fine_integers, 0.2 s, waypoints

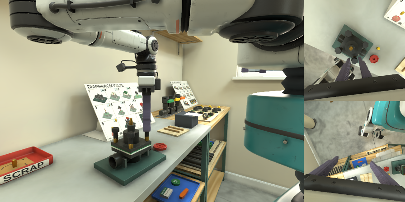R 322 -280 1149, 0 0 -100, 0 100 0, 128. L 404 199 954, 0 0 -100, 87 -49 0, 32. Base. Camera -71 461 1113, 85 -51 -13, -51 -86 0
32208,-27964,114912,-6,-31407,-22,12800,40388,19918,95445,27103,15852,17,3227,0,0,0

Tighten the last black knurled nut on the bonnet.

32198,-27958,114955,1,-31411,-21,12800,40388,19916,95445,22079,22329,24,3226,11,1,-1
